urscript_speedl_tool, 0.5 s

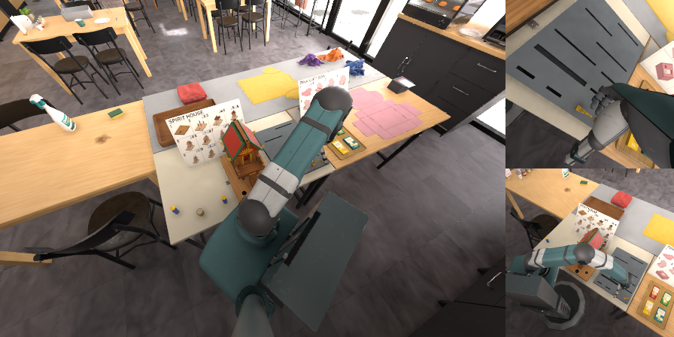R 373 777 551, 24 82 -51, -22 56 80, 69, tips 15 -12 123, 23 71 99, 5 73 106. Base. Head -51 58. Camera 864, 0 85 53, 100 0 0

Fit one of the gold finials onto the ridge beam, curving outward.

speedl(in_tool([-0.013, 0.000, 0.012, 0.01, -0.04, -0.04]), a=5)
rq_move(101)
set_thumb([0.000, 0.038, 0.003])
set_index([0.000, 0.000, 0.000])
set_middle([0.000, 0.000, 0.000])
set_base([0.000, 0.000, 0.000])
set_head([0.00, 0.00])
